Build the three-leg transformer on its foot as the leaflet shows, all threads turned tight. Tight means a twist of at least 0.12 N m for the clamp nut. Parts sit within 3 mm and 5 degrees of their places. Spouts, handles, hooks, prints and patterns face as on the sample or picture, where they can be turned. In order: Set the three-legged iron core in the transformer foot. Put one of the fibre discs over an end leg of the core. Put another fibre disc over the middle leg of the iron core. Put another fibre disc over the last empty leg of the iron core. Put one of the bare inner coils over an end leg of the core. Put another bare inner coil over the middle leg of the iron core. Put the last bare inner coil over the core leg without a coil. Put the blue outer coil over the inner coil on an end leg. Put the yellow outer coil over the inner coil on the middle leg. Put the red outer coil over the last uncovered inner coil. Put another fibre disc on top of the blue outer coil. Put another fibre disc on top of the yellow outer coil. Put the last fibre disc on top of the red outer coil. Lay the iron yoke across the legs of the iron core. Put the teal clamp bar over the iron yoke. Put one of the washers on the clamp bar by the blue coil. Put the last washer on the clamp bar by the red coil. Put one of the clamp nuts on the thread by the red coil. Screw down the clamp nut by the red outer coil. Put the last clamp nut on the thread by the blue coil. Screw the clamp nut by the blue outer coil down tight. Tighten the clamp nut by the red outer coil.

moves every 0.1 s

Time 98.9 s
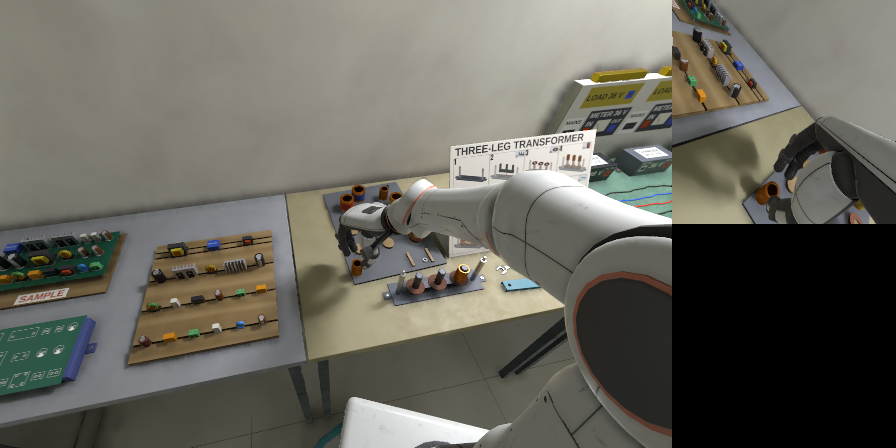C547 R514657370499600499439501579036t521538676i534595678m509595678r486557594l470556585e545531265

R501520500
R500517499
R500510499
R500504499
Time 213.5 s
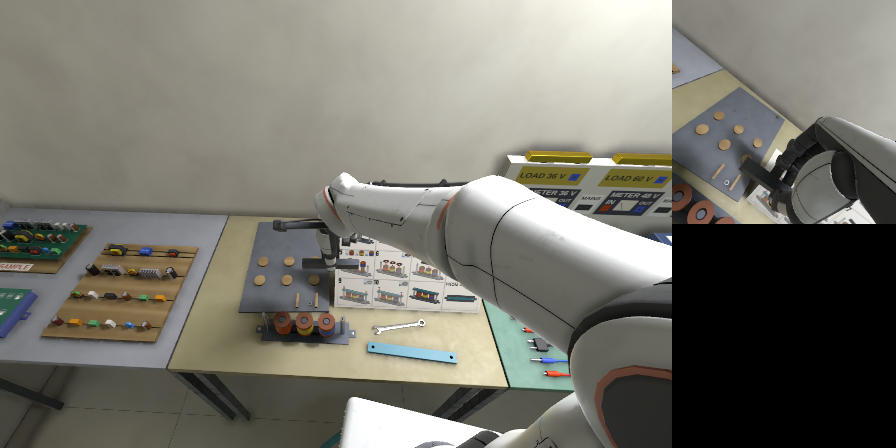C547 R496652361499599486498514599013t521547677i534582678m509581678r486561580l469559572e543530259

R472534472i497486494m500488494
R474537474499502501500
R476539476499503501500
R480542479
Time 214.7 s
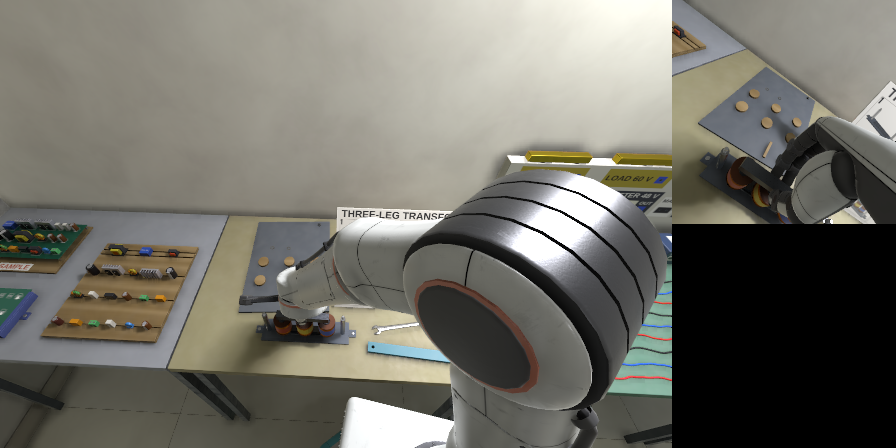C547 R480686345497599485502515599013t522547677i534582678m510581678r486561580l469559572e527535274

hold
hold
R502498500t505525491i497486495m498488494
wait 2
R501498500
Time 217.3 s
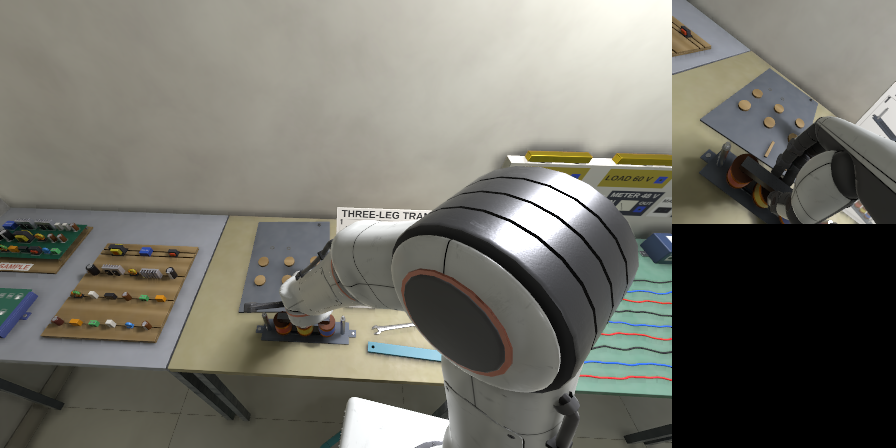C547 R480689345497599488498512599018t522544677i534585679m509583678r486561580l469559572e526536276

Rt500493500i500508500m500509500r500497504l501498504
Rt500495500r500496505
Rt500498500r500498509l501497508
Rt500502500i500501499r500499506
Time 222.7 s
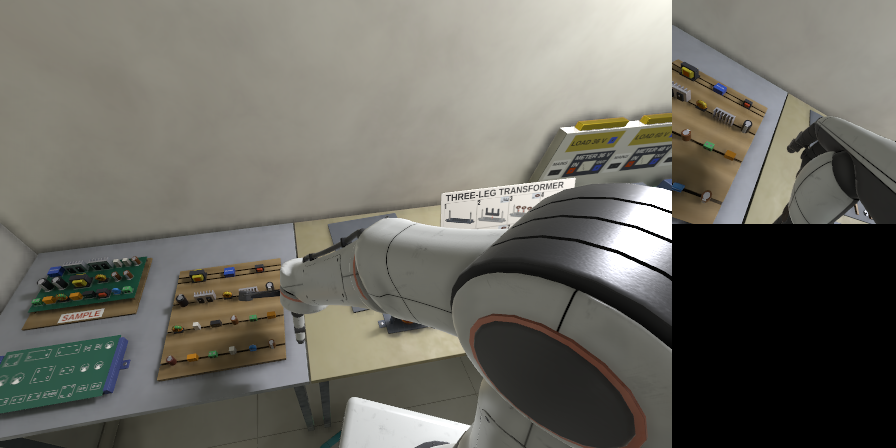C547 R481678345497599488498512599099t521485675i522648676m509562605r486557594l469556585e533532269

B492522494
B495514496
B498506498
hold
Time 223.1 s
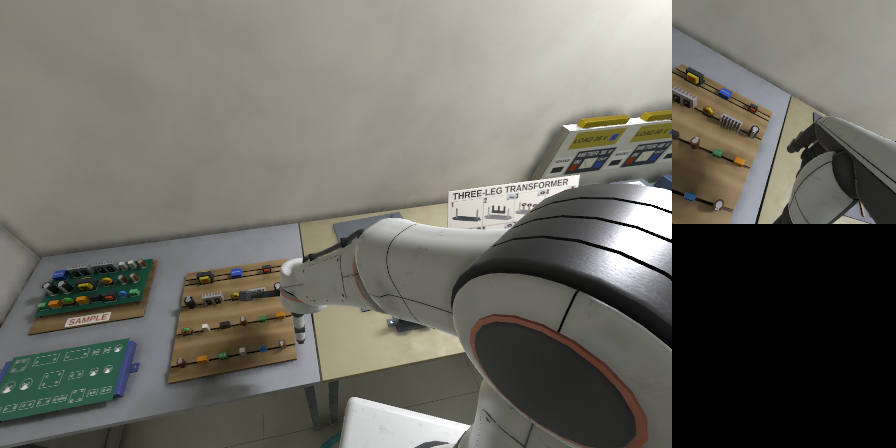C547 R481678345497599488498512599099t521485675i522648676m509562605r486557594l469556585e533532268

hold
hold
hold
R502489500t500509501i500496501
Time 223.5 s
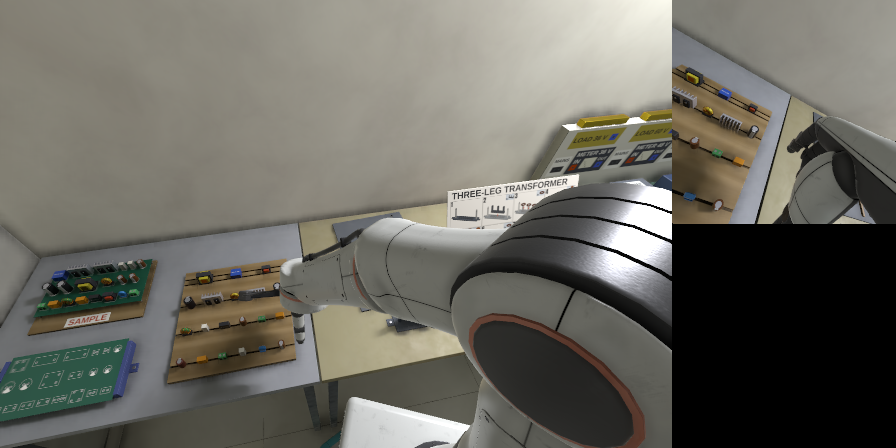C547 R480678345497599488498512599099t521485675i522648676m509562605r486557594l469556585e532532269

R505479500t500515502i499490502
R517472503t500515501i500488501
R530471506501500500500t500512500i500487500
R542475508501499500500t500510500i500489500
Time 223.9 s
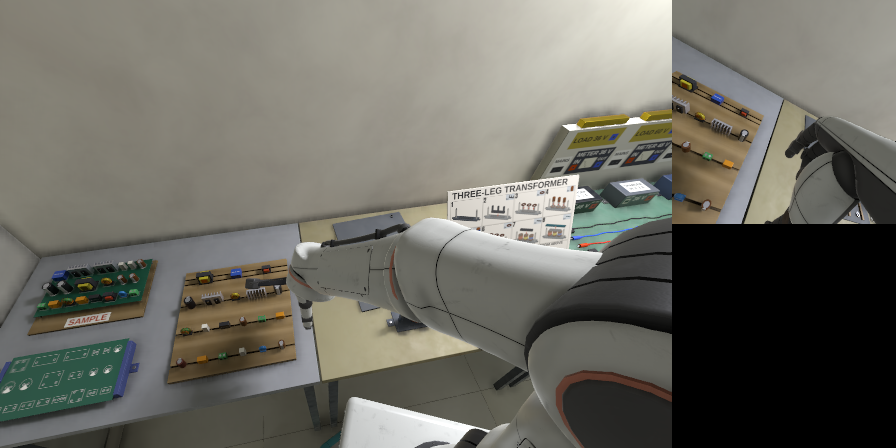C547 R487667347496599488498512599075t522502677i522634678m509562605r486557594l469556585e541530260

R549483509501499499500t500511500i500488500
R551489509t500512500i500487500
R552492509501500499500t500510500i500488500
R554494508t500509499i500488495
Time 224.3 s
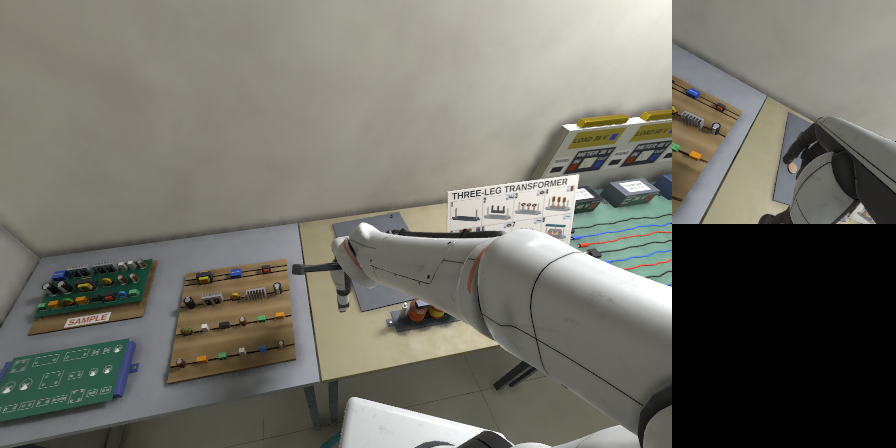C547 R508662351496599489497511599054t522515677i522618678m509562605r486557594l469556585e547530251

R553496508502499499500t500508494i500488487
R549498507t500509487i501488481
R545499505501499498500t500508484i502489484
R543500505t500503491i501496491
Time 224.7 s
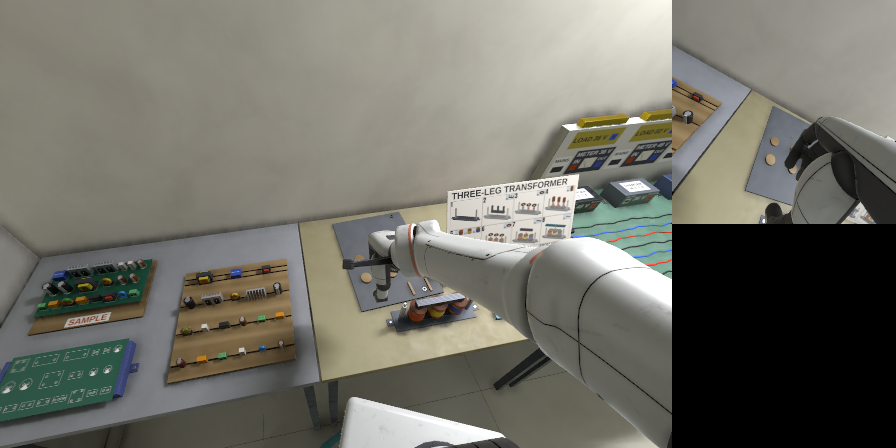C547 R528661354496599491495509600033t522527665i523601659m509562605r486557594l469556585e547530247

R542501505501500498500t501505490i501497497
R541502505t501506493i500497499
R542503504501499499500t501505494i500497500
R544504504501499499500t501503498
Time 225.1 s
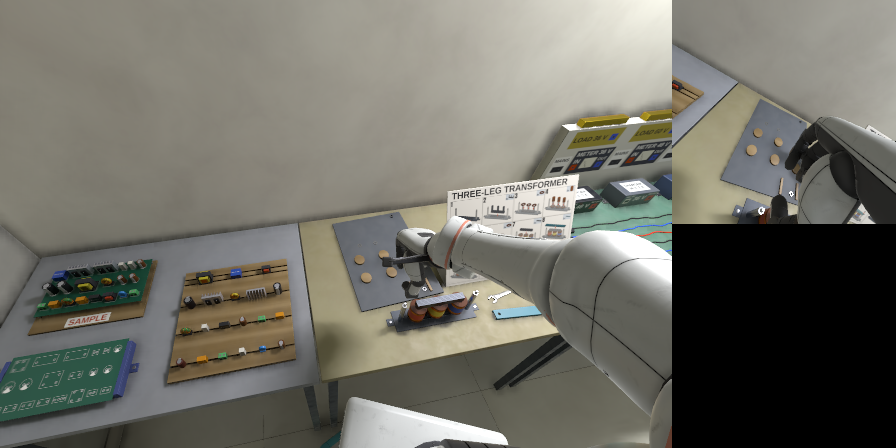C547 R545661357496600492495507600025t523533655i524597656m509562605r486557594l469556585e546530249

R546505504502499498500t501502500
R550506504
R553507504t500502500
R553508504501499499500
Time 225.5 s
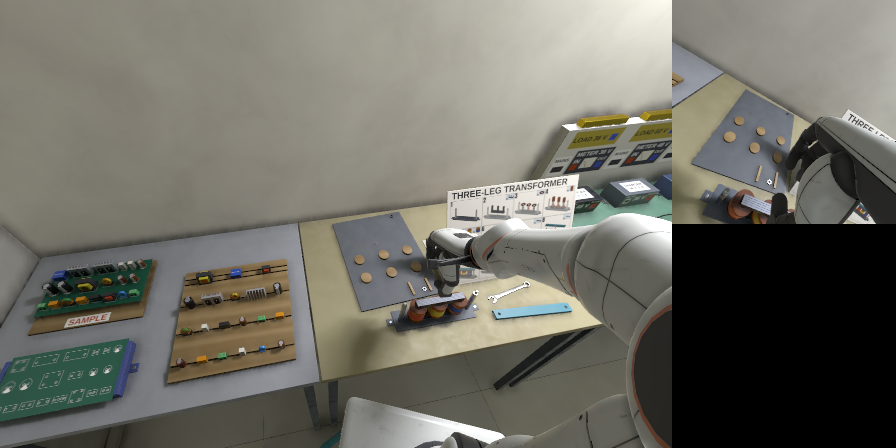C547 R566664359496600494494505600023t524535655i524597656m509562605r486557594l469556585e548530257

R552508503502499499500
R552509502
R552510502501500498500
R553512502501500497500
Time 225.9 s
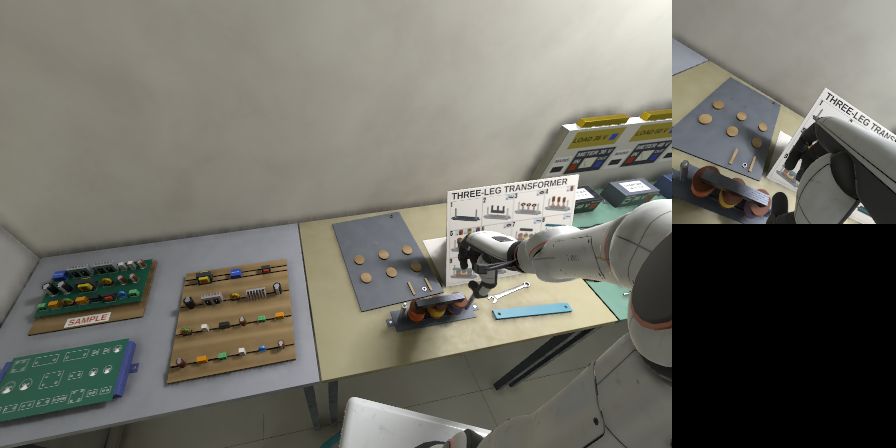C547 R588668361496600497493503600022t524536655i524597656m509562605r486557594l469556585e557532268

R553513502
R552513501502500498500
R551514500
R550516500501499499500
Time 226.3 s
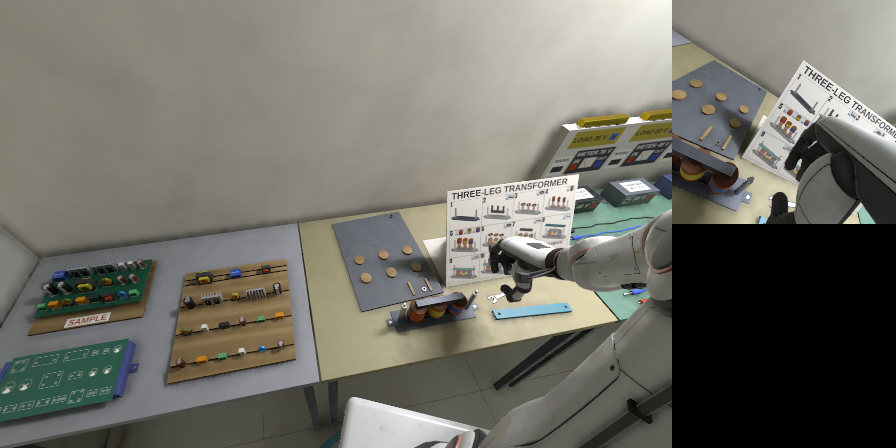C547 R611674362498600499493501600022t524536655i524597656m509562605r486557594l469556585e570537277

R549518500501499499500
R549520499
R547522499502500498500
R544526499
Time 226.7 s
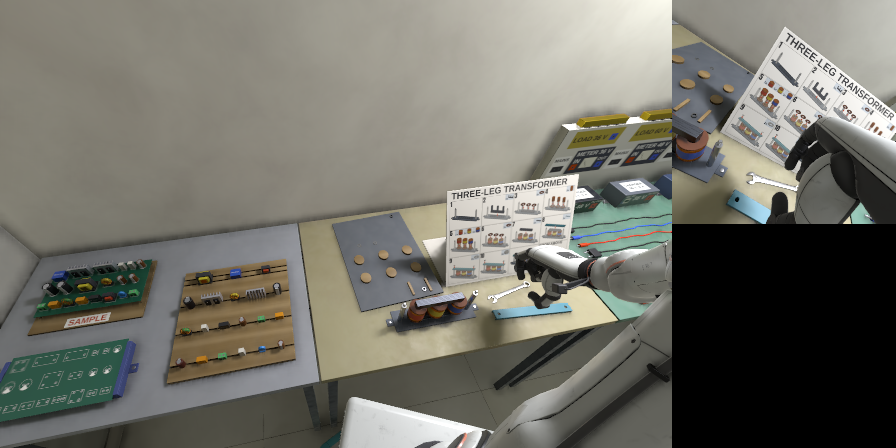C547 R632683363498600500491499600022t524536655i524597656m509562605r486557594l469556585e585546283

R540530498502499499500
R533534498502499499500
R524535498502499499500
R512529499
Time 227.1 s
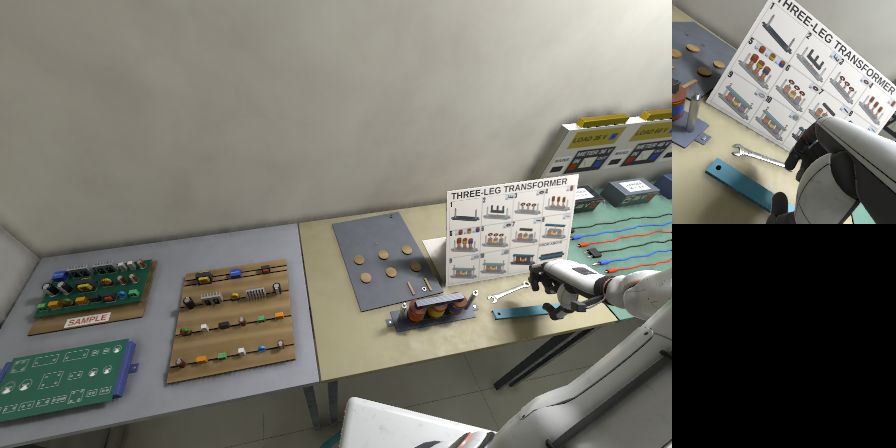C547 R647697362498600502490497599022t524536655i524597656m509562605r486557594l469556585e600558288

R504520500
R500509500
hold
R498498499
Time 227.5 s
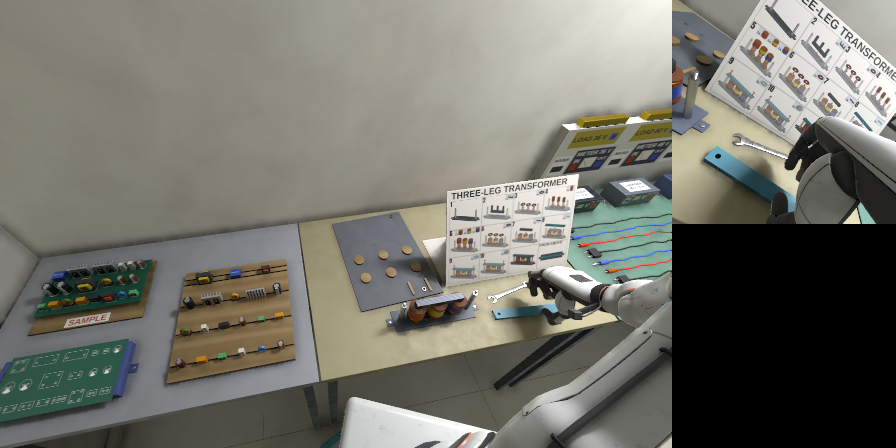C547 R649703362498600503490497599022t524536655i524597656m509562605r486557594l469556585e603562290

hold
R499502499
R498510499501500500500
R498517498
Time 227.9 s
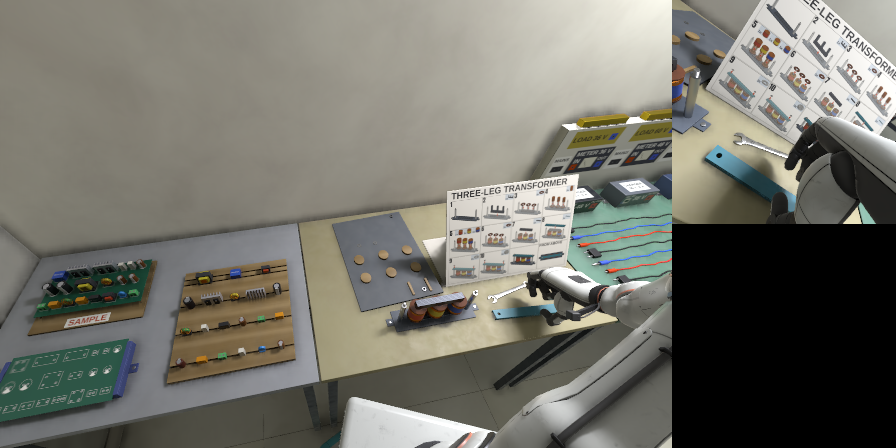C547 R649705362498600504490496599022t524536655i524597656m509562605r486557594l469556585e604563290

R499519498
R499518499500501499500
R499514499
R498509499
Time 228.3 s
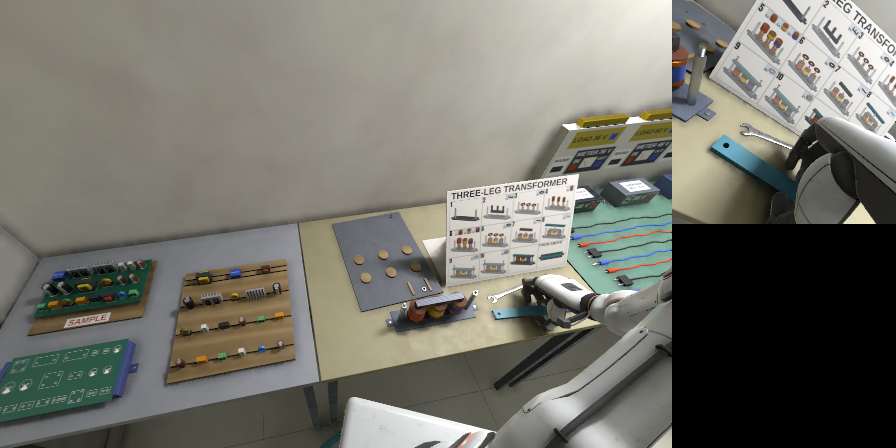C547 R648713362499600503491496599022t524536655i524597656m509562605r486557594l469556585e606567292

hold
hold
hold
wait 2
R498499499
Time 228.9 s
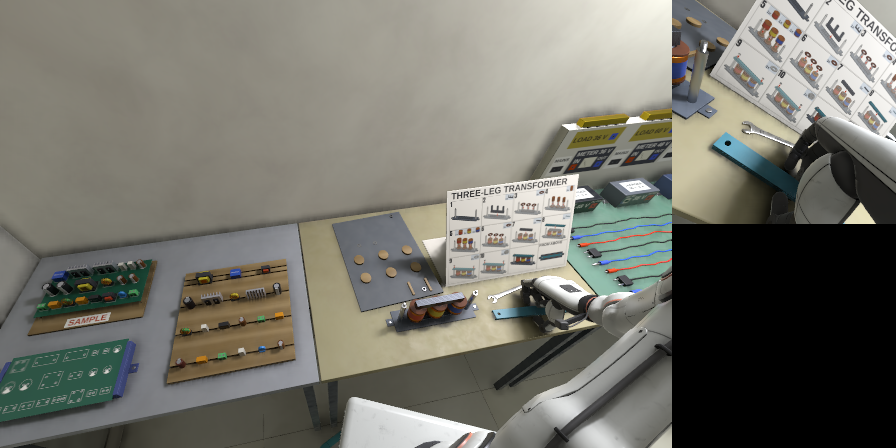C547 R648714362499600504491496599022t524536655i524597656m509562605r486557594l469556585e607568292

hold
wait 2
Rt501504500i501496500
Ri501495500
Rt501504500
